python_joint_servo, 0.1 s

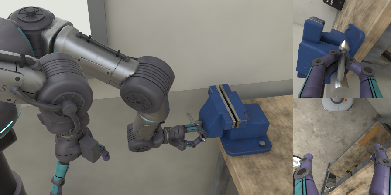R joints 147 -8 50 95 -23 -59 -31, 274 39 1169, 0 0 -100, 0 100 0, 83, tips 0 -50 96, 8 49 97, -8 49 97. L joints 82 15 -10 98 30 87 38, 311 411 942, 66 72 -19, 11 -34 -93, 0, tips 0 3 95, 8 0 95, -8 -1 96. Torso joints 466. Camera 520 -137 1584, -43 60 -67, 81 59 1
right.servo_j([2.566, -0.146, 0.865, 1.660, -0.403, -1.026, -0.533])
right.gripper.move(0.083)
right.move_thumb(0.000, -0.050, 0.096)
right.move_index(0.008, 0.049, 0.097)
right.move_middle(-0.008, 0.049, 0.097)
left.servo_j([1.424, 0.255, -0.179, 1.717, 0.531, 1.516, 0.658])
left.gripper.move(0.000)
left.move_thumb(0.000, 0.003, 0.095)
left.move_index(0.008, 0.000, 0.095)
left.move_middle(-0.008, -0.001, 0.096)
torso.move(0.466)

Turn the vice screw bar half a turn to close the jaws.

right.servo_j([2.568, -0.145, 0.866, 1.664, -0.403, -1.024, -0.531])
left.servo_j([1.460, 0.366, -0.097, 1.756, 0.503, 1.647, 0.943])
left.move_thumb(0.000, -0.009, 0.088)
left.move_index(0.008, 0.007, 0.091)
left.move_middle(-0.008, 0.006, 0.092)
